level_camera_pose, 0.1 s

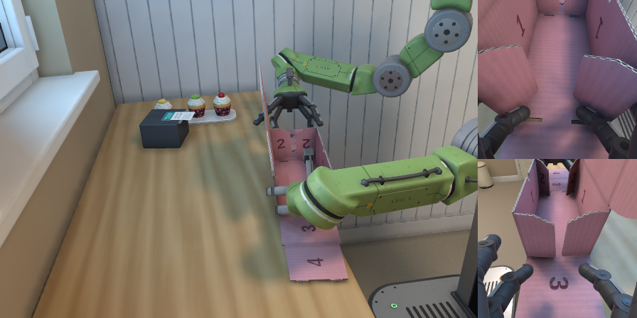R 114 455 1037, -2 42 -91, -100 0 3, 126, tips 19 -66 150, 18 94 136, -18 31 149, -18 -36 150. L 106 495 756, 0 55 84, 100 -1 1, 126, tips 18 74 147, 18 -70 145, -18 -38 145, -18 29 148. Base. Camera 1326, -3 46 89, 100 6 0
R528614509498542409400500503126t500500500i500500500m500500500r500500500 L527624439500555584600499501126t500500500i500500500m500500500r500500500 B500500500

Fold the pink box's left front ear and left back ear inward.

R528614509498542409400500502126t500500499i500501500 L527626440500556583600500500113t500498500i500506502m500490500r500504501
